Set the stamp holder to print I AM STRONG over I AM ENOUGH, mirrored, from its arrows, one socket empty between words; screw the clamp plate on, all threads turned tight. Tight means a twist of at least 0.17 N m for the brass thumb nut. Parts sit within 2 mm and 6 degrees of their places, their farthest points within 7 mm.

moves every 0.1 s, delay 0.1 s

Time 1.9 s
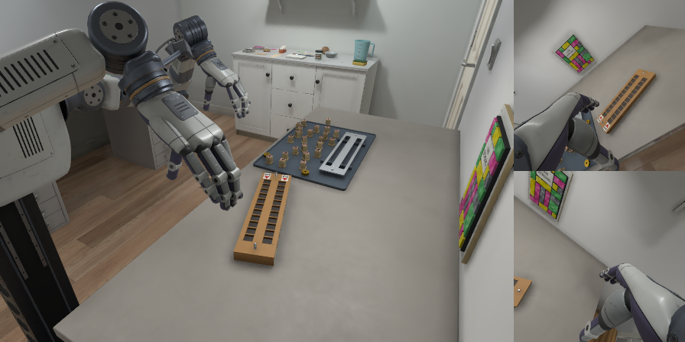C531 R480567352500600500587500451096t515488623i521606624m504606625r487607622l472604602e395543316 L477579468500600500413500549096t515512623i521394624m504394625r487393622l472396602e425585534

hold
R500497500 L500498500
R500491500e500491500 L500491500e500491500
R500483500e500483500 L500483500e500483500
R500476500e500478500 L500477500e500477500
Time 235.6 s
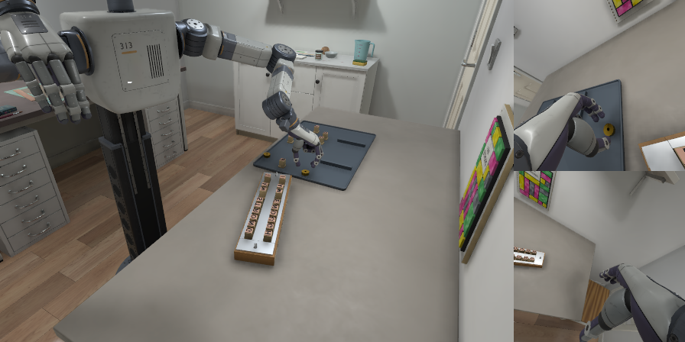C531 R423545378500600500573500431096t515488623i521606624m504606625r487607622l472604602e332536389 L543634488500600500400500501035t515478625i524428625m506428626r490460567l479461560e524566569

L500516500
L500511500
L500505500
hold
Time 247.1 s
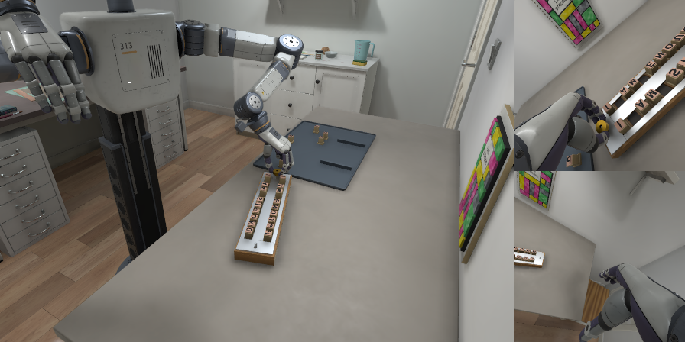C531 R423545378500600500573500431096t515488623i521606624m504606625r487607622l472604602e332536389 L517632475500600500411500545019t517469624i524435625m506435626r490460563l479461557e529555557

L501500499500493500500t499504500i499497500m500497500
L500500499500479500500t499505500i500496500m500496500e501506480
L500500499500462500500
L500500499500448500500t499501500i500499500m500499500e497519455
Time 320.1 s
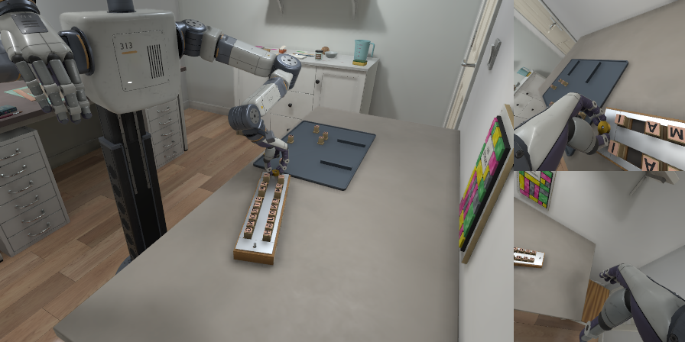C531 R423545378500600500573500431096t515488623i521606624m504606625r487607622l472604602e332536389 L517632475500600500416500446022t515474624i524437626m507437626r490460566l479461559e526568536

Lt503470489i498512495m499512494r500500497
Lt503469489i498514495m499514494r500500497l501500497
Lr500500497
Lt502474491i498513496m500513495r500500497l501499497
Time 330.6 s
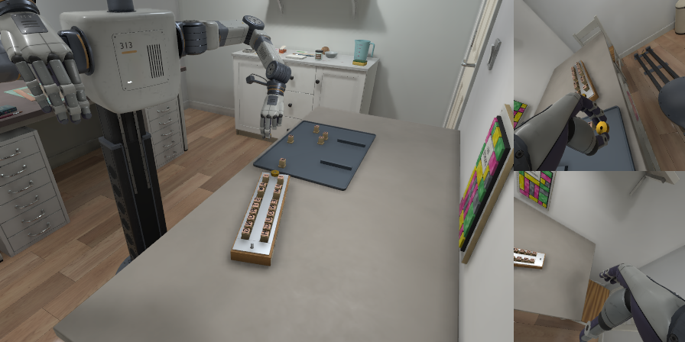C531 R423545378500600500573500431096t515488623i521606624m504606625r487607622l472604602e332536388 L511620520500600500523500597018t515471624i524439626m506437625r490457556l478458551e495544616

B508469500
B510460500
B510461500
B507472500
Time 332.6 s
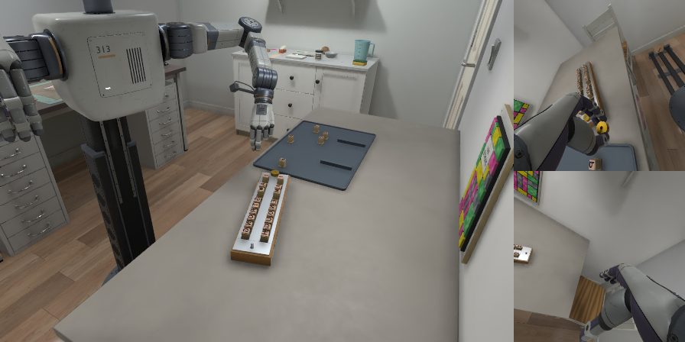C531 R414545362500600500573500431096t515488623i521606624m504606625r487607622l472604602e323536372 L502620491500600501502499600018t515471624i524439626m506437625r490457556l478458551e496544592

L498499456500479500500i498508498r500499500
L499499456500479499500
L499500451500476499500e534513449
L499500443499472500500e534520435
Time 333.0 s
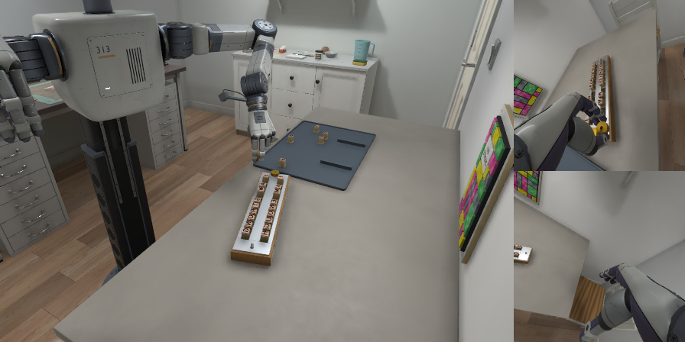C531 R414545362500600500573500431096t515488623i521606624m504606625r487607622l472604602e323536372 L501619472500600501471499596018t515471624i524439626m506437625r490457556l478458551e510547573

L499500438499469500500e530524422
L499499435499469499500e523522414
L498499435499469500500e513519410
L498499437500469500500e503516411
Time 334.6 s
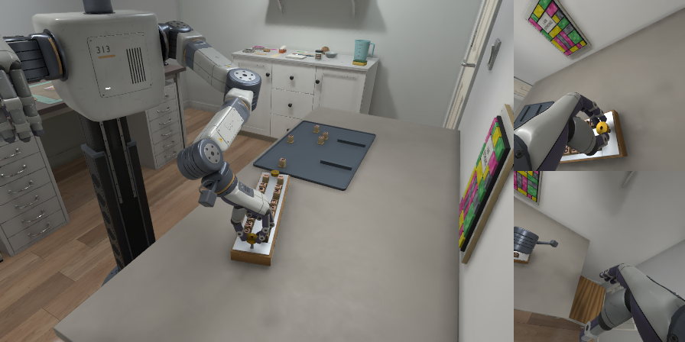C531 R414545362500600500573500431096t515488623i521606624m504606625r487607622l472604602e323536372 L499628391500600500400500493018t515471624i524439626m506437625r490457556l478458551e491566470

hold
hold
hold
hold
hold
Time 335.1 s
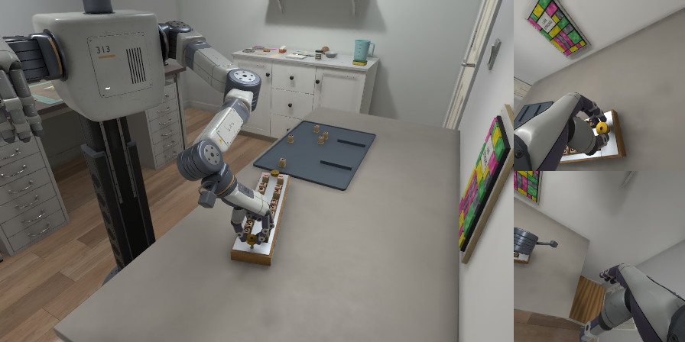C531 R414545362500600500573500431096t515488623i521606624m504606625r487607622l472604602e323536372 L499628391500600500400500493019t514472624i524439626m506437625r490457556l478458551e491566470

hold
L501501501
L502503501
L502505501
L501506501
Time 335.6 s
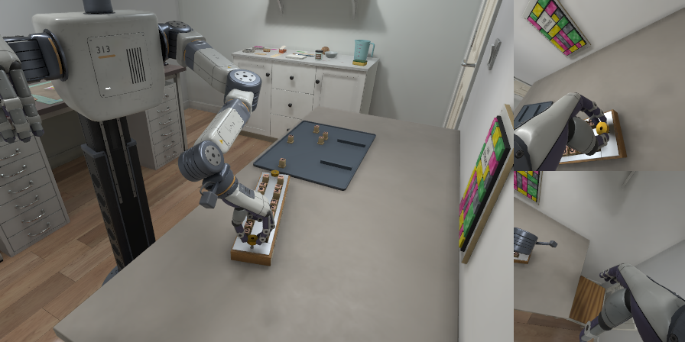C531 R414545362500600500573500431096t515488623i521606624m504606625r487607622l472604602e323536372 L499629391500600499400500493018t514472624i524440626m506437625r490457556l478458551e491566470

L500500500
hold
hold
hold
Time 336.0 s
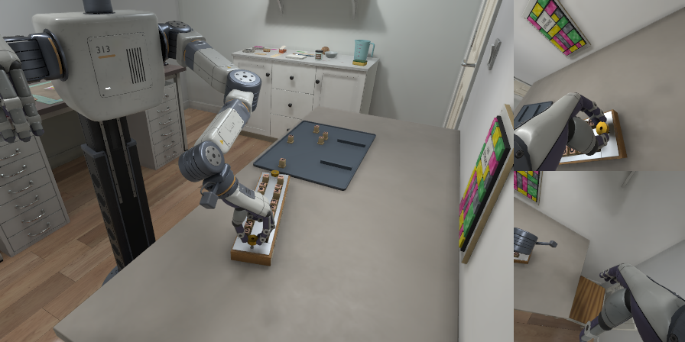C531 R414545362500600500573500431096t515488623i521606624m504606625r487607622l472604602e323536372 L499629391500600500400500493018t514472624i524440626m506437625r490457556l478458551e491567470

hold
Lt502486496
hold
L501499501
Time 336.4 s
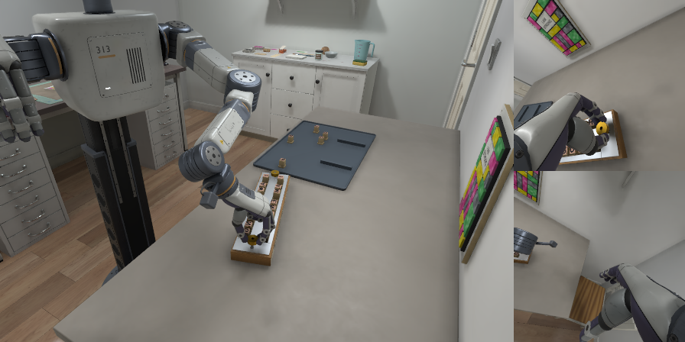C531 R414545362500600500573500431096t515488623i521606624m504606625r487607622l472604602e323536372 L499629391500600500400500493018t514472624i524440626m506437625r490457556l478458551e491567470

L501497501
L501496500
L500497500
hold
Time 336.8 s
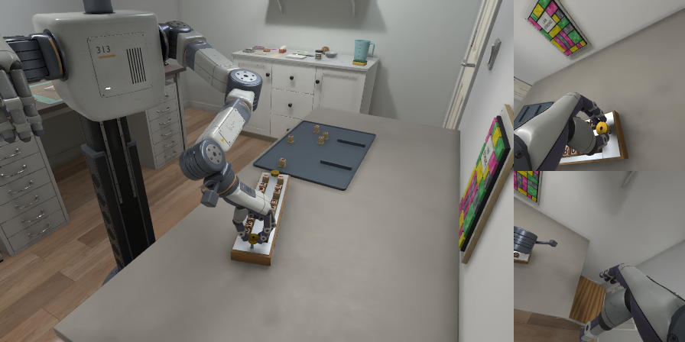C531 R414545362500600500573500431096t515488623i521606624m504606625r487607622l472604602e323536372 L500628392500600500400500493018t514472624i524440626m506437625r490457556l478458551e492566471

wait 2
L500501500
L499503500
L498505499
L499505499
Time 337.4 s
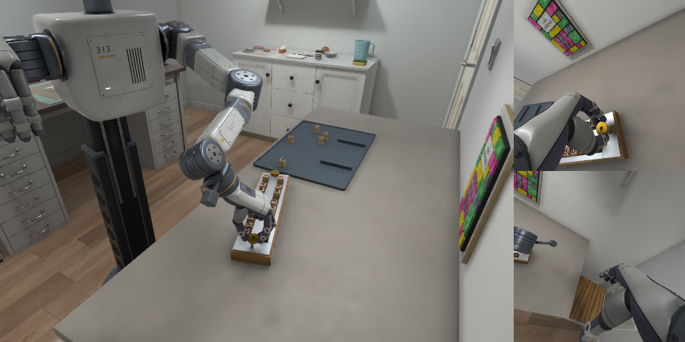C531 R414545362500600500573500431096t515488623i521606624m504606625r487607622l472604602e323536372 L499629392500600500400500493018t514472624i524440626m506437625r490457556l478458551e491567471

L500505500
L500500500
hold
hold
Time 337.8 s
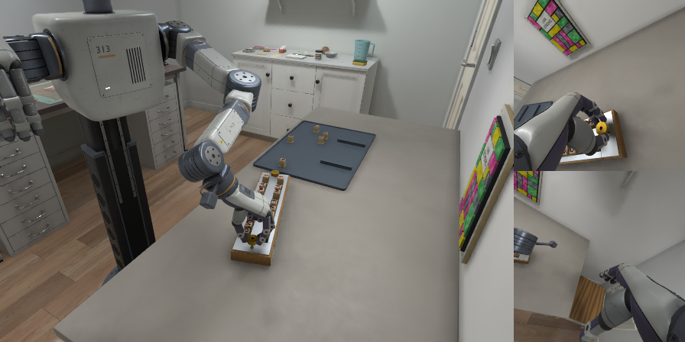C531 R414545362500600500573500431096t515488623i521606624m504606625r487607622l472604602e323536372 L499629391500600499400500493018t514472624i524440626m506437625r490457556l478458551e491567470

hold
hold
hold
L500498500t503486496
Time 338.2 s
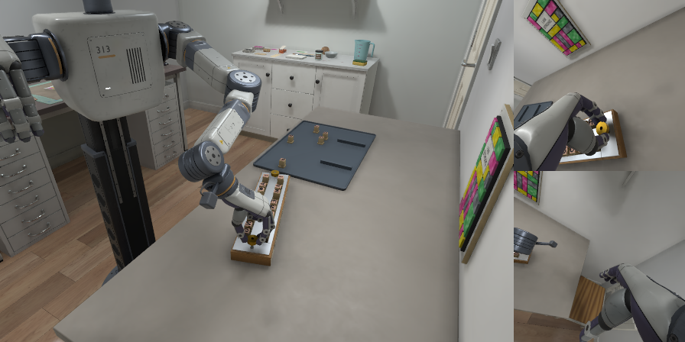C531 R414545362500600500573500431096t515488623i521606624m504606625r487607622l472604602e323536372 L499629391500600500400500493018t514472624i524440626m506437625r490457556l478458551e491567470

L500496500
hold
L500498500
hold
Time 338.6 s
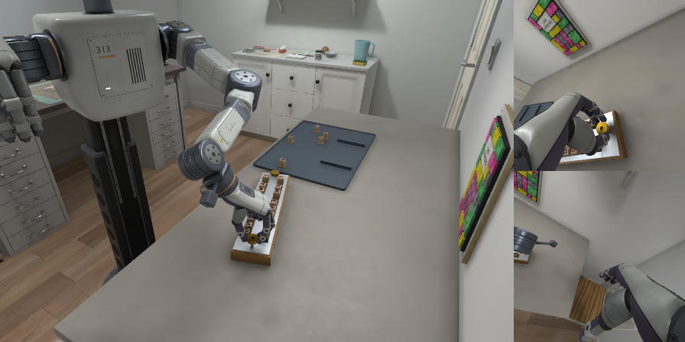C531 R414545362500600500573500431096t515488623i521606624m504606625r487607622l472604602e323536372 L499628391500600500400500493018t515472624i524439626m506437625r490457556l478458551e491566471

hold
hold
L500501500
L500503500
L500505500
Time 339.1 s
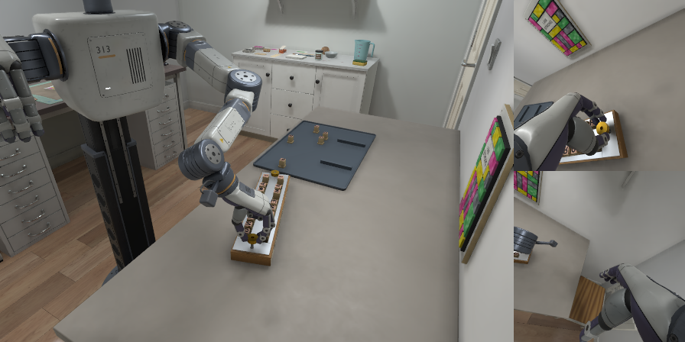C531 R414545362500600500573500431096t515488623i521606624m504606625r487607622l472604602e323536372 L499628391500600500400500493018t515472624i524439626m506437625r490457556l478458551e491567471

L500506500
L500506500
L500500500t500486497m500505499
hold
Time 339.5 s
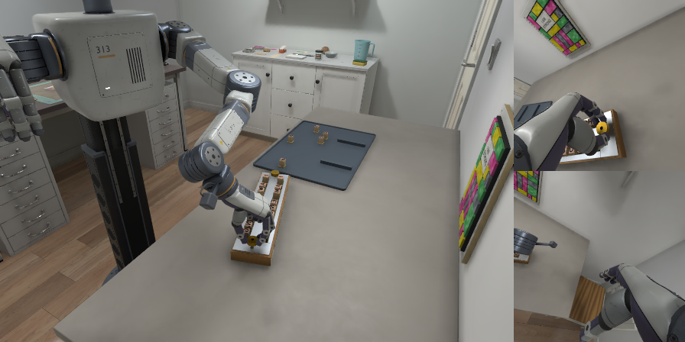C531 R413545362500600500573500431096t515488623i521606624m504606625r487607622l472604602e323536372 L499630391500600499400500493018t516472624i524439626m506437625r490457556l478458551e491567470

hold
hold
L500499501
hold
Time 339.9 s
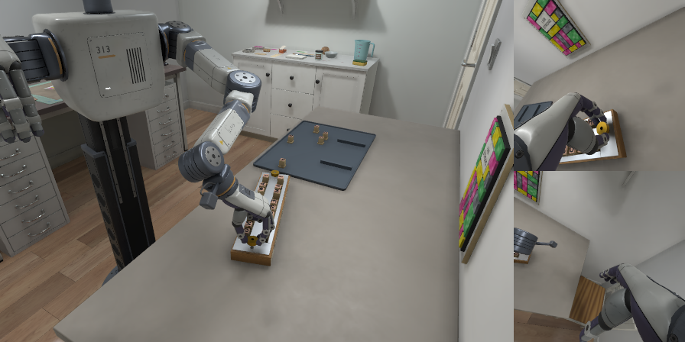C531 R414545362500600500573500431096t515488623i521606624m504606625r487607622l472604602e323536372 L499629391500600500400500493019t515472624i524439626m506437626r490457556l478458551e491567470

L501499500
L501497500
L500496501
L500497500
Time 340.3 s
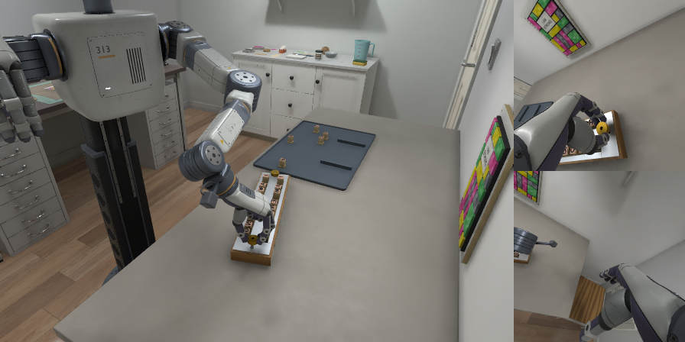C531 R414545362500600500573500431096t515488623i521606624m504606625r487607622l472604602e323536372 L499628392500600500400500493019t514472624i524439626m506437626r490457556l478458551e491567471

hold
hold
L499500500
hold
hold
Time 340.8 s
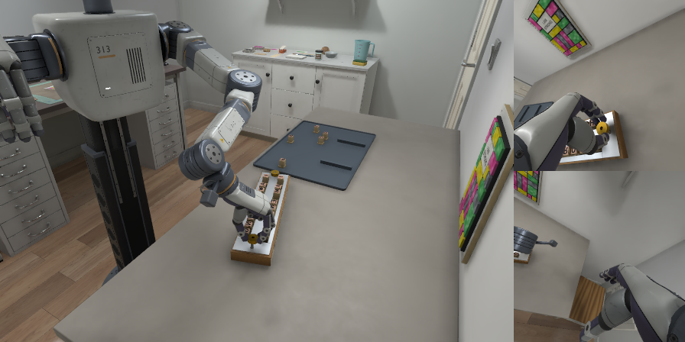C531 R414545362500600500573500431096t515488623i521606624m504606625r487607622l472604602e323536372 L499628391500600500400500493019t514472624i524439626m506437626r490457556l478458551e491567471

hold
L500502500
L499504500
L499505500
L500506500
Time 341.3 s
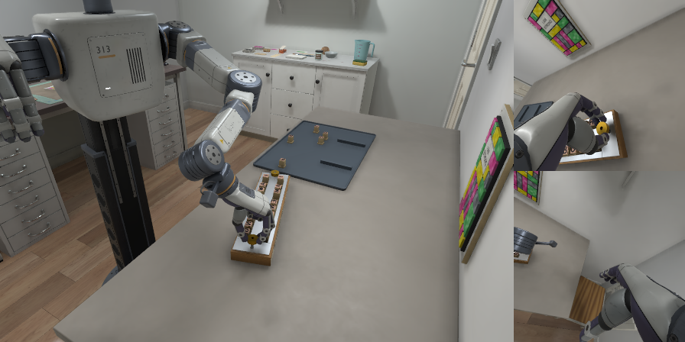C531 R414545362500600500573500431096t515488623i521606624m504606625r487607622l472604602e323536372 L499629391500600500400500493018t514472624i524439626m506437626r490457556l478458551e491567471

L500506500
L500506500
L500506501
L500506501
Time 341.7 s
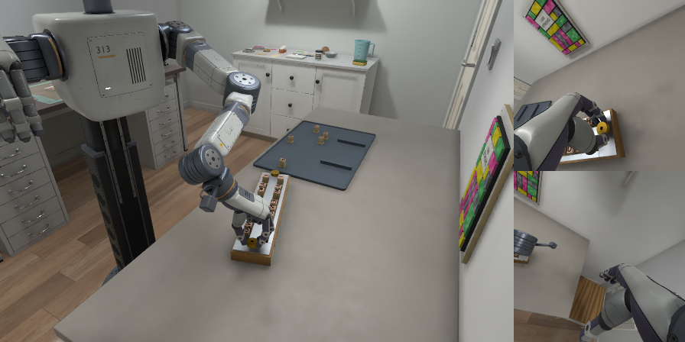C531 R414545362500600500573500431096t515488623i521606624m504606625r487607622l472604602e323536372 L499631391500600499400500493018t514472624i524440626m506437626r490457556l478458551e490568470

L500499501
hold
hold
L501500500
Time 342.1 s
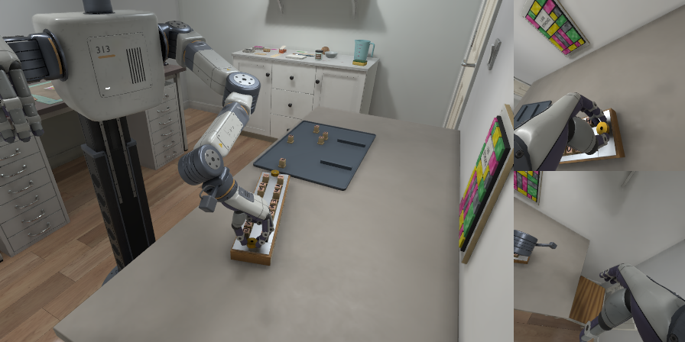C531 R414545362500600500573500431096t515488623i521606624m504606625r487607622l472604602e323536372 L499631391500600500400500493019t514472625i524440626m506437626r490457556l478458551e490568471

hold
hold
L499501501500514500500
L498502501500530500500
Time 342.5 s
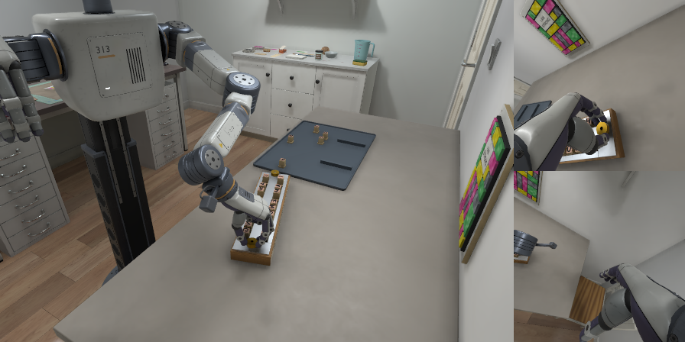C531 R413545362500600500573500431096t515488623i521606624m504606625r487607622l472604602e323536372 L499631391500600500400500495018t514472625i524440626m506437626r490457556l478458551e492568472

L499502501500545500500e532493532
L499502501500554500500
L499502502500554500500
L500502501500548501500t501489497i499506498m500504498e523490531
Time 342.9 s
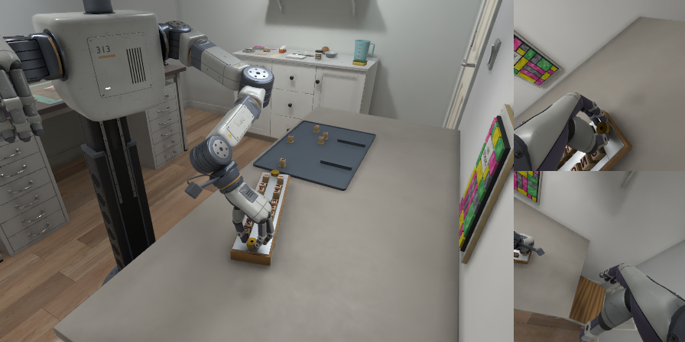C531 R414545362500600500573500431096t515488623i521606624m504606625r487607622l472604602e323536372 L498631391500600500419500559018t515471625i524439626m506437626r490457556l478458551e505565486

L500502501500529501500t500497499i499502499m500502499
L500502501500510500500t500501500i500499500m500499500
L500502501500493500500t499504500i500498500m500497500
L500502500500479500500t499505500i500496500m500495500
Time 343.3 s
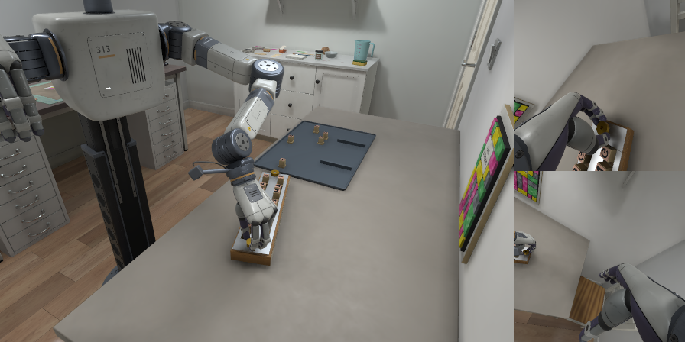C531 R414545362500600500573500431096t515488623i521606624m504606625r487607622l472604602e323536372 L498631392500600500443500582021t516473625i524437626m506436626r490457556l478458551e508564490

L500501500500462500500t499506500i499491499m500493500r500502503l500501504
L500499499500449500500t500501500i499494499m500497500r500501503l500501503e473509465
L499500498500442500500t500498500i500498500r500502506l501502505
L498499498500443500500t500493500i500504500m500506500r500502508l501502506
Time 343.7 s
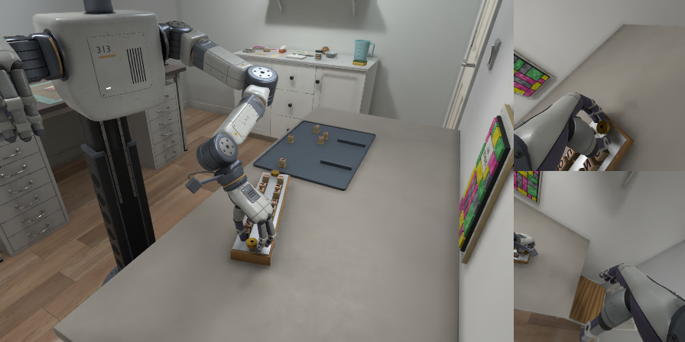C531 R414545362500600500573500431096t515488623i521606624m504606625r487607622l472604602e323536372 L499632392499600499407500536032t515477625i523429625m506430626r490458559l478460554e497568477

L498500500501462500500l501501505e470503471
L499500500501487499500t500494500i500505500m500506500
L501499500500512499500t500495500i500505500m500501499
L501500501500531500500t500501500i500505500
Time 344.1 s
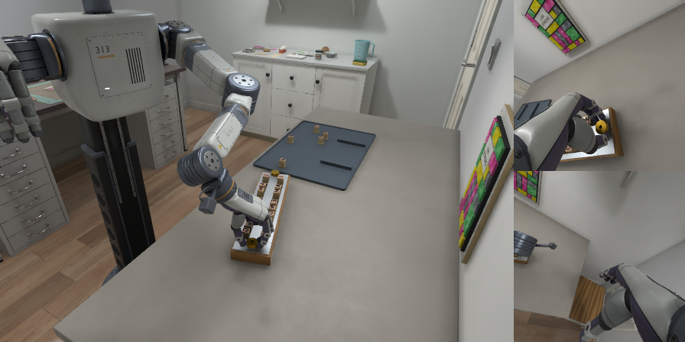C531 R413545362500600500573500431096t515488623i521606624m504606625r487607622l472604602e323536372 L498632391500600500400500495022t515471625i524435625m506434626r490460566l479461559e492569472

L501500501500546500500t500496499i500501500m500503499e534492533
L500500501500555500500t500490497i499502499m500506499r500499498l500500499
L500500501500554501500t501483495i499504498m500508498r500500497l500500497
L501500501500547501500t500487497m500506498r500500498l501500498e523489531
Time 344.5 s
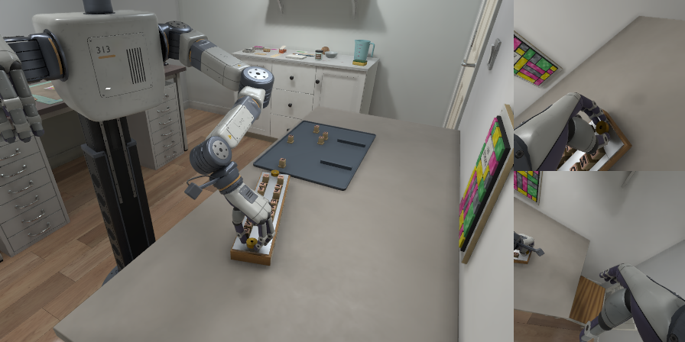C531 R414545362500600500573500431096t515488623i521606624m504606625r487607622l472604602e323537372 L498632392500600500419500559020t516471625i523436626m506436626r490460565l479461559e505566486

L501500500499529500500t500497499i500502500m500501499r500500501l500500501
Lt499503501i500499501m500498500r500500502
L500500499500493500500t499505500i500497500m500496500r500500502
L500500499500479500500t499506500i500495500m500494500
